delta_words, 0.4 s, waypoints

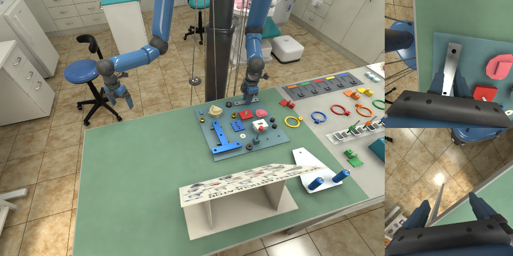R -402 695 720, 0 100 0, 96 0 -28, 94. L 272 740 766, 0 100 0, 22 0 -98, 25. Base. Camera 761, -3 79 62, 100 4 0

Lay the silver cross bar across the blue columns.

R right 0 L up 53 close 6 B500500500
